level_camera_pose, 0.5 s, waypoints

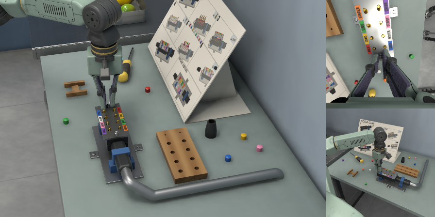R -140 816 1136, -1 100 0, -100 -1 -8, 9. Camera 905, 0 60 80, 100 0 0
R465704534499600500400499492009

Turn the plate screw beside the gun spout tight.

R466704533500600500435500576000
